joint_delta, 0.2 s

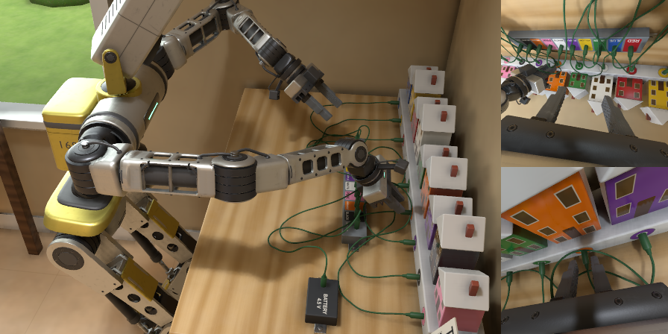R joints 94 7 -108 52 -100 46 -121, 698 -31 60, 62 16 -77, 0 -98 -21, 22. L joints 109 61 -102 122 -122 50 56, 526 176 182, 77 -28 -58, 35 94 0, 60. Torso joints 301. Base. Camera 509 -1078 951, -12 78 -61, 99 14 -2

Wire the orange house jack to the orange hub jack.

R561546507601500545542500 L500500500501500501501500 B500500500
